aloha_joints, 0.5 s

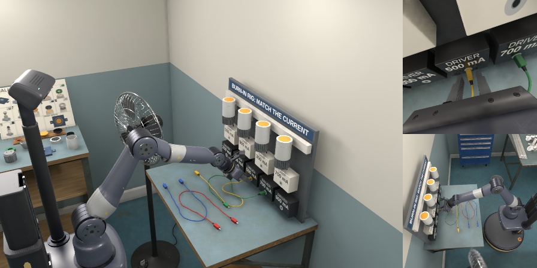R joints -1 45 65 -2 25 3, 760 6 930, 71 -1 -70, -1 -100 0, 31. Torso joints 394. Base. Camera -15 -1159 1901, 38 80 -47, 90 -43 -1
[-0.012, 0.778, 1.135, -0.037, 0.437, 0.047, 0.28, 0.394, 0.000, 0.000, 0.000]

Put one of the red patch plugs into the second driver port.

[-0.024, 0.655, 1.262, -0.298, 0.461, 0.398, 0.28, 0.394, 0.000, 0.000, 0.000]
